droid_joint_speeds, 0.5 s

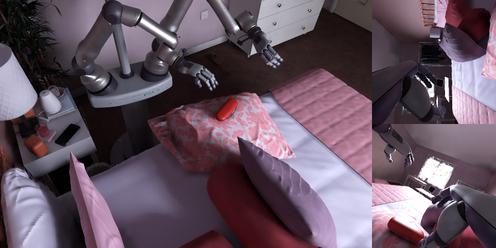R joints -68 50 99 60 -40 -39, 383 316 386, 40 42 -82, 75 36 55, 90, tips 17 -2 137, 27 104 138, 5 105 138, -17 104 134. L joints 49 4 119 -65 -35 -23, 442 637 470, 55 60 -58, -82 51 -25, 56, tips 17 -15 137, 26 -88 137, 5 -88 138, -15 -88 133. Camera 1262 -139 1264, -60 24 -77, 37 93 -1

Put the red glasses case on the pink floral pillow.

[-0.04, -0.10, 0.21, -0.18, -0.13, 0.26, 0.15, 0.000, 0.000, 0.000, 0.000, 0.000, 0.000, 0.000, 0.000, 0.000, 0.000, 0.000, 0.000, 0.00, 0.00, 0.00, 0.00, 0.00, 0.00, 0.47, 0.000, 0.000, 0.000, 0.000, 0.000, 0.000, 0.000, 0.000, 0.000, 0.000, 0.000, 0.000]
